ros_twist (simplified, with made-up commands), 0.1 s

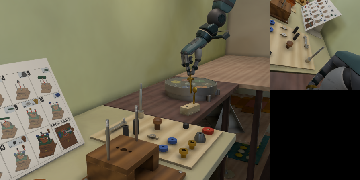R 464 423 1035, 0 0 -100, 71 71 0, 0, tips 15 37 124, 16 53 126, 6 44 63. Base. Camera 160 1484 1250, 45 -86 -26, -89 -46 -1

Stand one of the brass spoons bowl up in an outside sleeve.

twist: {linear: {x: -0.031, y: -0.136, z: 0.084}, angular: {x: -0.02, y: 0.02, z: -0.15}}
gripper: {position: 0.000}
thumb: {thumb_x: 0.000, thumb_y: 0.000, thumb_z: 0.000}
index: {index_x: 0.000, index_y: 0.000, index_z: 0.000}
middle: {middle_x: 0.000, middle_y: 0.000, middle_z: 0.000}
cmd_vel: {linear: {x: 0.000, y: 0.000}, angular: {z: 0.00}}
